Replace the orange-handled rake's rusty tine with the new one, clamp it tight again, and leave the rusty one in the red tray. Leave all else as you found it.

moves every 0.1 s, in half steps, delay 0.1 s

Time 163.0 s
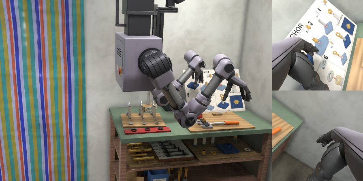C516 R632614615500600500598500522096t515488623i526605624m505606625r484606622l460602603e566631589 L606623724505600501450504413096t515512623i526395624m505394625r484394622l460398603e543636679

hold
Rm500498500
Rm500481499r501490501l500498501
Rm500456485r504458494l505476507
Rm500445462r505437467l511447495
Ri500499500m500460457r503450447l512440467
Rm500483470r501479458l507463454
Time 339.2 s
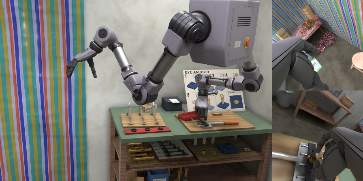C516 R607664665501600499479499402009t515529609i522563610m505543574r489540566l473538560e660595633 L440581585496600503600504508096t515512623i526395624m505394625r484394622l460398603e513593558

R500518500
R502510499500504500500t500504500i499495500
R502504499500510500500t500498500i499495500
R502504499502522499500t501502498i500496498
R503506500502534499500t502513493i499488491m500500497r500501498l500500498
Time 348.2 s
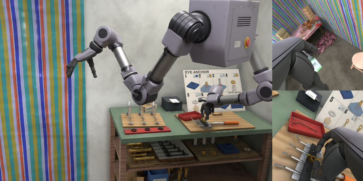C516 R609663666500600500497500600010t515529608i522564610m505543573r489540565l473538558e659592580 L440581585496600503600504508096t515512623i526395624m505394625r484394622l460398603e513593558

R493492495500468500500i500502500m500500501
R488494492500464500500
R486494489500462500500
R484494487500460500500
R484496487500460500500
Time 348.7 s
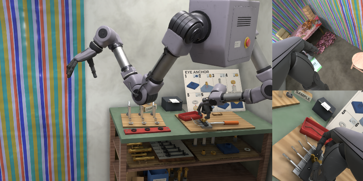C516 R606661664500600500467500594014t515526608i523567609m505543574r489540566l473538559e664589581 L440581585496600503600504508096t515512623i526395624m505394625r484394622l460398603e513593558

R480496485498462501500
R479496484500462503500
R478498482500462500500
R478500482500462500500
R476502483498462501500
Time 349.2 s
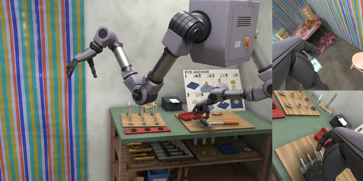C516 R601660659500600500436500577014t515526608i523567609m505543574r489540566l473538559e667588582 L440581585496600503600504508096t515512623i526395624m505394625r484394622l460398603e513593558

R478502482500460500500
R478504482500460500500
R478506482498462501500
R480508485498462501500
R481510487500460500500
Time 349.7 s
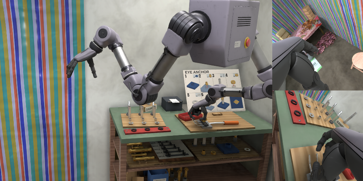C516 R595661655499600500413500549014t515526608i523567609m505543574r489540566l473538559e667589585 L440581585496600503600504508096t515512623i526395624m505394625r484394622l460398603e513593558

R483510488500462500500
R487512490500462500500
R491514492498462501500
R493516495498464501500
R496518498500472500500
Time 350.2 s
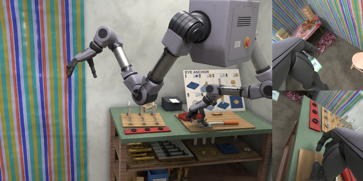C516 R591664652499600500401499516014t515526608i523567609m505543574r489540566l473538559e667592593 L440581585496600503600504508096t515512623i526395624m505394625r484394622l460398603e513593558

R496520498500484500500
R499520498
R496520498
R493518501
R490508503
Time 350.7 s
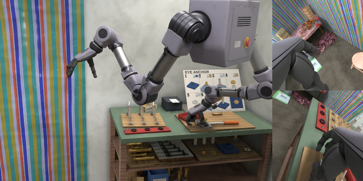C516 R590670651499600500400499505014t515526608i523567609m505543574r489540566l473538559e666593597 L440581585496600503600504508096t515512623i526395624m505394625r484394622l460398603e513593558

R491500508
R492498506
R498498501
R506492495
R513484497
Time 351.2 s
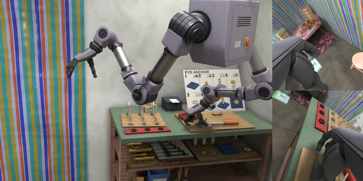C516 R588670652499600500400499506014t515526608i523567609m505543574r489540566l473538559e663595597 L440581585496600503600504508096t515512623i526395624m505394625r484394622l460398603e513593558

R511482514
R505486532
R498500533
R496514521
R494520508
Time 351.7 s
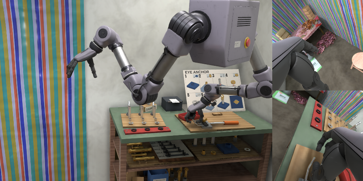C516 R590667657499600500400499506014t515526608i523567609m505543574r489540566l473538559e667593602 L440581585496600503600504508096t515512623i526395624m505394625r484394622l460398603e513593558

R494518502
R494510499
hold
hold
hold
R495498504
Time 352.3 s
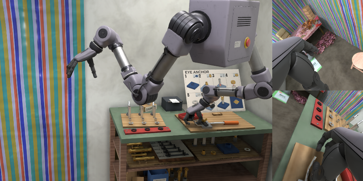C516 R589670658499600500400499506014t515526608i523567609m505543574r489540566l473538559e664595603 L440581585496600503600504508096t515512623i526395624m505394625r484394622l460398603e513593558

R491498508
R492498506
R498498501
R506492495
R512486496
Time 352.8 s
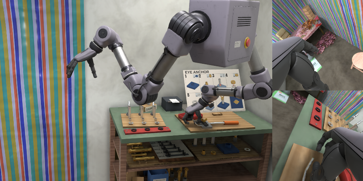C516 R588670659499600500400499506014t515526608i523567609m505543574r489540566l473538559e663596604 L440581585496600503600504508096t515512623i526395624m505394625r484394622l460398603e513593558

R510482512
R505484532
R499496534
R498512523
R495522509
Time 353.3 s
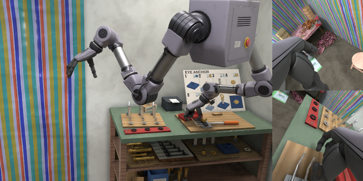C516 R589667664499600500400499506014t515526608i523567609m505543574r489540566l473538559e667594609 L440581585496600503600504508096t515512623i526395624m505394625r484394622l460398603e513593558

R491520502
R488510502
R488500507
hold
R498498501
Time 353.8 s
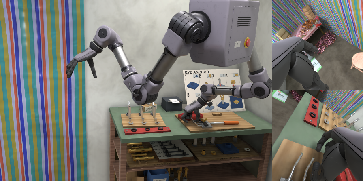C516 R586670665499600500400499506014t515526608i523567609m505543574r489540566l473538559e663596610 L440581585496600503600504508096t515512623i526395624m505394625r484394622l460398603e513593558

R506492495
R512486493
R513480494
R507474499t500502500i500498500
R503476500t500501500i500499500
